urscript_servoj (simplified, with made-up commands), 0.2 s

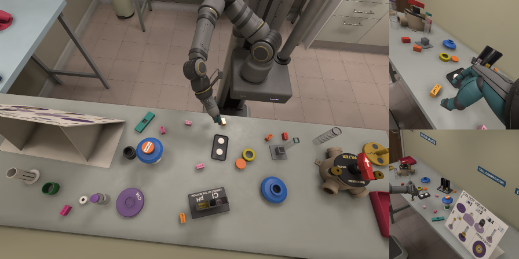R joints 118 57 85 116 -21 51 -39, 358 -176 60, -10 33 -94, 95 31 0, 28, tips 13 12 104, 13 67 106, 5 37 62. Torso joints 499. Base. Camera 710 -254 680, -42 -1 -91, -9 100 3
servoj([2.0586, 1.0023, 1.4888, 2.0250, -0.3621, 0.8905, -0.6806])
rq_move(167)
set_thumb([0.013, 0.012, 0.104])
set_index([0.013, 0.067, 0.106])
set_middle([0.005, 0.037, 0.062])
set_torso([0.499])
set_base([0.000, 0.000, 0.0000])

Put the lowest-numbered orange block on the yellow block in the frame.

servoj([2.0569, 1.0022, 1.4844, 2.0381, -0.3651, 0.8755, -0.6779])
set_thumb([0.013, 0.011, 0.104])
set_index([0.013, 0.068, 0.106])
set_base([0.000, 0.000, -0.0001])
